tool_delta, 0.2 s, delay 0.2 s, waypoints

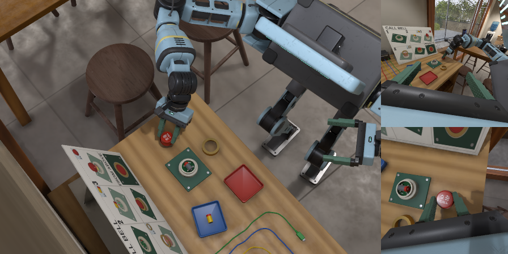R -85 1634 744, -25 85 -45, -88 -1 48, 39. L 380 1427 636, -96 20 21, 23 10 97, 110. Base. Camera 2481, -1 90 43, 100 1 0

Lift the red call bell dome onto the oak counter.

R490500516499500499488 L500500500 B500500500
